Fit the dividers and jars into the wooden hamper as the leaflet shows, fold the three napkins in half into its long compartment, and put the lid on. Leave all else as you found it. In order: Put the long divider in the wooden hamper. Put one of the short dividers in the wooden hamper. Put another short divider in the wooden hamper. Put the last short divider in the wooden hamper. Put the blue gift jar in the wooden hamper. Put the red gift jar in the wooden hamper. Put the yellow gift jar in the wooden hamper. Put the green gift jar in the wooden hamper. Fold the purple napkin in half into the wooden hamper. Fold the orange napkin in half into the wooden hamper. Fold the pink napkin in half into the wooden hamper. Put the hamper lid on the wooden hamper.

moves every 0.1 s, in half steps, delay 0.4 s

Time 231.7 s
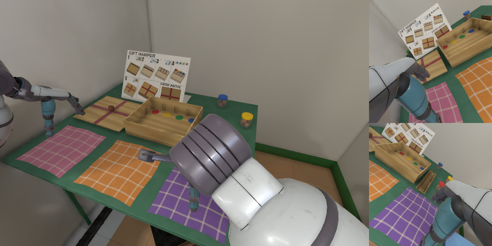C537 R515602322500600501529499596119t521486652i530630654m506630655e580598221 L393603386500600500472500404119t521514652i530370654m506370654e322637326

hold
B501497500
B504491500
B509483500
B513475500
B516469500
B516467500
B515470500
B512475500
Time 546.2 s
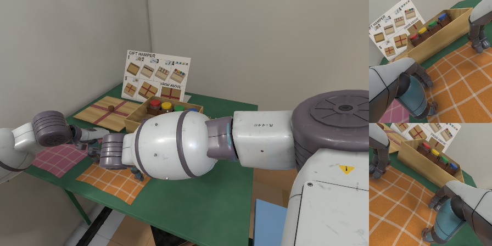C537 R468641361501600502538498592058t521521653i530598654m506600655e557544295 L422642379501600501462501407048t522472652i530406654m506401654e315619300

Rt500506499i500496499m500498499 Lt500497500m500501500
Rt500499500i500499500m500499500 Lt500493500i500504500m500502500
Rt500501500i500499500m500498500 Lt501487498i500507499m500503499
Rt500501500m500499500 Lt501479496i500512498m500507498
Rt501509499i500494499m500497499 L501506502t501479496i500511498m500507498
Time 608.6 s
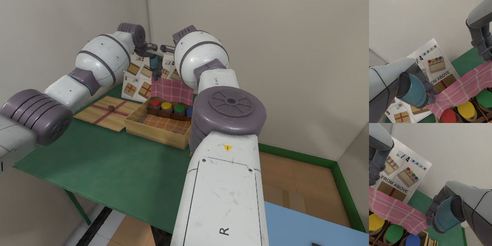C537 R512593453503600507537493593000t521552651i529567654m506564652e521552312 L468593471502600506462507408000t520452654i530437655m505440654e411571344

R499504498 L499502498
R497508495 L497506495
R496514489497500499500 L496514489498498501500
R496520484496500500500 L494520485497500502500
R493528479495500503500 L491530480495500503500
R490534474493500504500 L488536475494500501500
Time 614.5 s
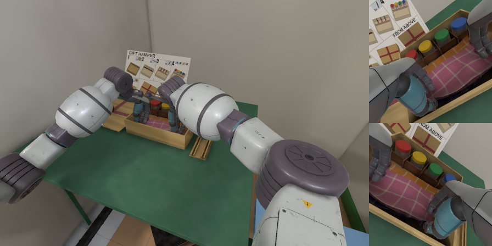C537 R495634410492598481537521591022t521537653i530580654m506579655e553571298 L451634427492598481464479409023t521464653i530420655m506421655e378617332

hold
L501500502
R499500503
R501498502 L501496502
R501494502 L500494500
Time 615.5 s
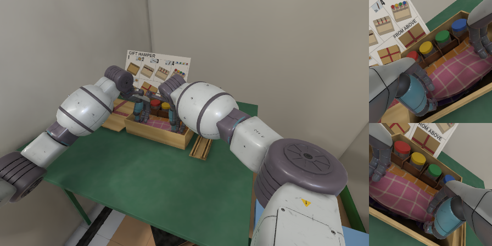C537 R496633411492598481537521591022t521537653i530580654m506579655e553570299 L451633428492598481464479409023t521464653i530421655m506421655e379616333

R499456498506500499500 L499456498505500497500
R498456497508500498500 L498456497508500498500
R499456494510500497500 L497456495510500497500
R496454493509500495500 L498456492510500497500
R496456493509500495500 L498458492509500495500
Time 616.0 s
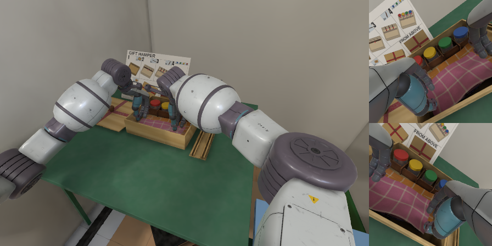C537 R496624411494598483537518591022t521537653i530580654m506579655e553567298 L451625428493598483464482409023t521464653i530421655m506421655e379614334

R496464493509500495500 L498464492509500495500
R498472492508500498500 L497472495507500496500
R500482496 L498482497
R499488498502500499500 L499488498502500499500
hold
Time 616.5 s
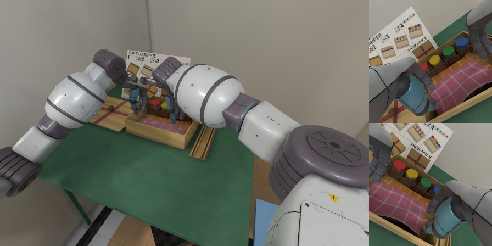C537 R495614410497600491537510592022t521537653i530580654m506579655e557561296 L451615427496600491463490408023t521464653i530421655m506421655e376613334

hold
hold
hold
R502500499t500499500i500501500m500502500 L498500501t500501500i500499500m500499500
R506500494500498500500t500495500i500504500m500505500 L492500507t500504500i500496500m500496500
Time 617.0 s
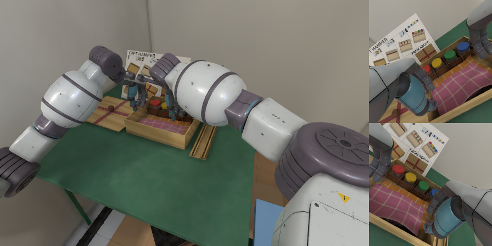C537 R495610409498600495537505593022t521537653i530580654m506579655e558559295 L451610426498600495463494407023t521464653i530421655m506421655e375613334

R510498485502496499500t500492500i500508500m500508500 L484500512t500508500i500492500m500492500
R518496471503492501500t500490500i500510500m500510500 L470500524502500499500t500510500i500490500m500490500
R524496457503488501500t500489500i500511500m500511500 L455500534t500511500i500489500m500489500
R536496445503486501500t500489500i500511500m500511500 L441498547502502499500t500508500i500492500m500492500
R539496439503484501500t500488500i500510500m500511500 L434498551503502498500e468480504
R543494434503484501500t500488500i500510500m500510500 L429500556
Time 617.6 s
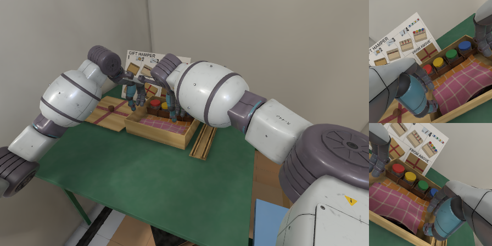C537 R496609407499600496536505593034t521531653i530586654m506585655e560559294 L448610428498600495463494407034t521469653i530415655m506415655e374612334

R541494433503482501500t500489500i500511500m500510500 L429500556
R541494433502482499500t500489500i500511500m500511500 L429498556504500500500
R543494434502482499500t500489500i500511500m500511500 L430498555
R542494435501484502500t500489500i500510500m500511500 L429500554
R542494435501484502500t500489500i500510500m500511500 L429498556503500498500
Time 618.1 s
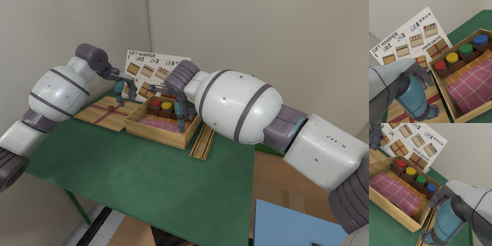C537 R505608393499600499523501597069t521513653i530603654m506603655e575560282 L433610440499600496462496408053t521478653i530405655m506405655e368609334

R542494435503482501500t501491501i500507501m500511500 L430506555
R542494435502482499500t500490499i500506501m500511500 L431518553
R542494435502482499500t500492499i500504500 L442538544503500501500
R543494437503484501500i500506499 L452554536
R538496444501486502500 L469564522503500501500
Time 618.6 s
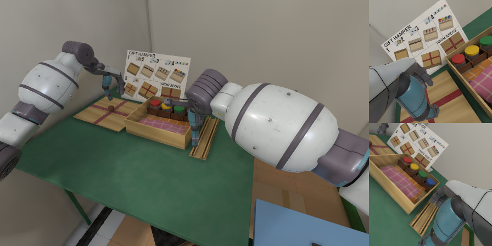C537 R516607377500600502508498600105t521496653i530620655m506621655e590561265 L415610454500600498462498408053t521479653i530405655m506405655e364602336

R528498456501488502500 L480554514
R518498471500492500500 L490540506
R511498482500496500500 L493524504
L497512502
R501500497
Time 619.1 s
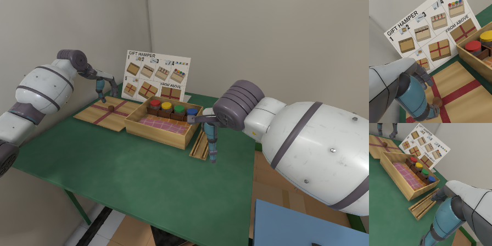C537 R525605363500600505495495600119t521486652i530628654m506630655e601562245 L403619462500600499462499408053t521479653i530405655m506405655e363600337

hold
hold
hold
L500506500
L500512500
L500522500
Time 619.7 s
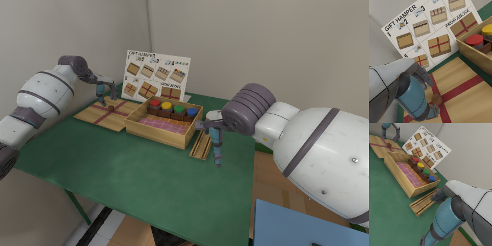C537 R528605359500600505491495599119t521486652i530628654m506630655e603562240 L401625463499600500462500408053t521479653i530405655m506405655e363603336

L501528502
L501534502
L503532501t500498500i500502500m500502500
L502530499t500496500m500501500
L500524500t501491499i499505499m500503499
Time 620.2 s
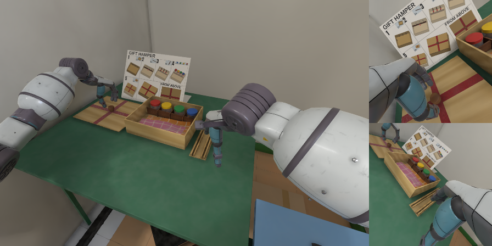C537 R528605359500600505491495599119t521486652i530628654m506630655e603562240 L401628463499600500462500408053t521479653i530405655m506405655e363604335

L498516501t500498500i500503500m500503500
L500508500t500498500i500503500m500502500
L500504500t500490498i500508499m500504499
Lt500499500i500502500m500502500
Lt500499501i500503501m500504501
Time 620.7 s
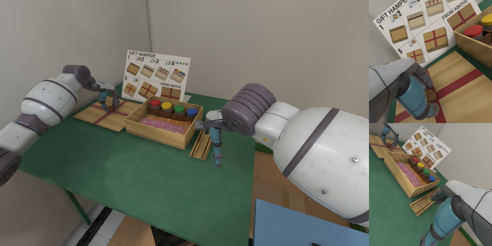C537 R528605359500600505491495599119t521486652i530628654m506630655e603562240 L401635464499600500462500408044t522473653i530409654m506407654e363607334

Lt500501502i500502501m500503501
Lt500498501i500505500m500505500
Lt500496500i500506500m500506500
Lt500494500i500506500m500505500
Li500501500m500505500
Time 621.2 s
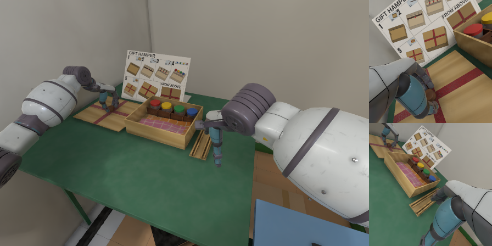C537 R528605359500600505491495599119t521486652i530628654m506630655e603562240 L401636464499600500462500408037t521470653i530414655m506412655e363607334

Lt500496500m500500499
Lt500499499i500503499m500501499
Lt501489497i500510497m500505498
Lt501480494i499517496m500509498
Li499515496
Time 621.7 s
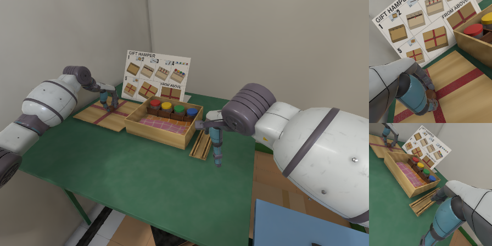C537 R528605359500600505492495599119t521486652i530628654m506630655e603562240 L401636464499600500462500408025t522464654i530419655m506418655e363607334

Lt501482495i499513496m500506498
hold
R500500500 Li500512496
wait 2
L499496498
L500490500
L500478500
L500464500t503480493i499513496m501507497
L500452500t503477492i499514495m501508497
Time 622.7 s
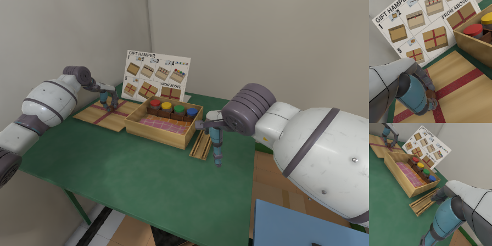C537 R528605359500600505491495599119t521486652i530628654m506630655e603562240 L401636464499600500461500408021t521462653i530423654m505420654e363607334

L502442499t503475491i499516494m501509496e494472510
L502438499
L502438499
L503440498i499516495
L507440496
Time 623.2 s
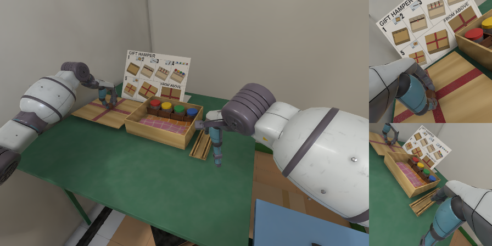C537 R528605359500600505491495599119t521486652i530628654m506630655e603562240 L401631464499600500462500408020t521462653i530423654m505419654e363605335

L510446497
L510454497
L508466498
L505480497
L502490499
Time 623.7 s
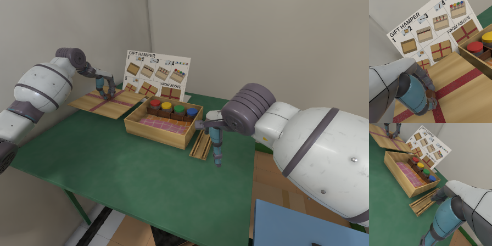C537 R528605359500600505491495599119t521486652i530628654m506630655e603562240 L402616463500600500462500408020t521461653i531423654m505419654e363598337

hold
hold
hold
L507498496
L512496493
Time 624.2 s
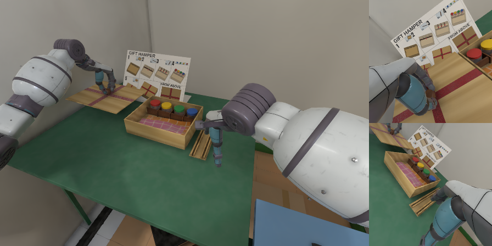C537 R528605359500600505491495599119t521486652i530628654m506630655e603562240 L403609463500600500462500408020t521461653i531423654m505419654e364595338

L526496490501500497500
L538494486
L554494478503502496500
L563492474
L569494472501500497500
L570494474
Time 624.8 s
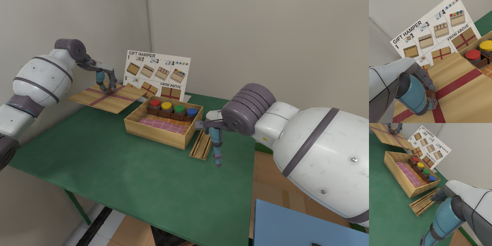C537 R528605359500600505491495599119t521486652i530628654m506630655e603562240 L406608462500600500462500408020t521461653i531423654m505419654e364596338

L572496473
L572498473502500499500
L570498474
L571500476e526506501
L571498476t504476492
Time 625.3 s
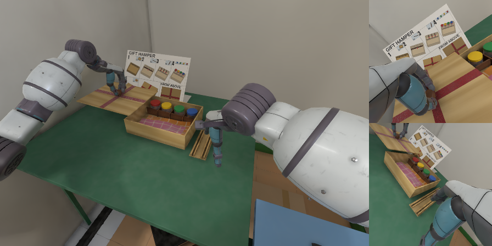C537 R528605359500600505491495599119t521486652i530628654m506630655e603562240 L421607456502600501461502408020t521461653i531423654m505419654e368601338

L573498475
L572498473
L572498473
L573496475
L571498476
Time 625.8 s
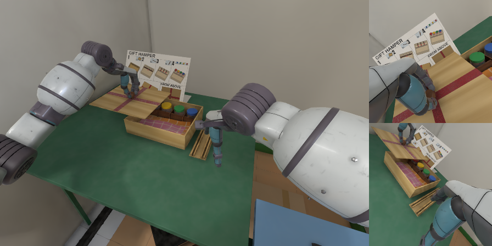C537 R528605359500600505491495599119t521486652i530628654m506630655e603562240 L439607451503600502462503408020t521461653i531423654m505419654e375603338

L571498476
L570500474
L572502473
L570506474
L561512477
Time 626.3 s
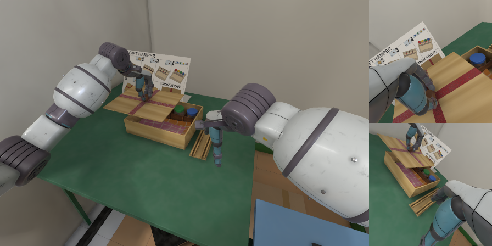C537 R528605359500600505491495599119t521486652i530628654m506630655e603562240 L458608445503600502462503408020t522461653i531423655m506420654e385605338

L548518480
L535522485
L526520490
L517512493
L512506493e500500500
